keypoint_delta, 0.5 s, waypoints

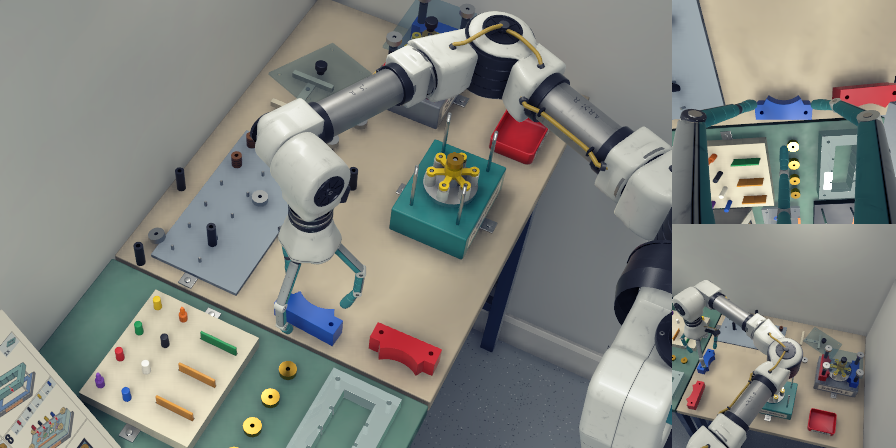R 10 1377 905, 0 100 0, 48 0 -88, 93, tips 0 -53 199, 46 27 199, -46 27 200. Base. Camera 1439, 3 80 60, 100 -4 0

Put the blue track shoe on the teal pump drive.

R499538500499501505503501497t500500500i500500500m500500500 B500500500
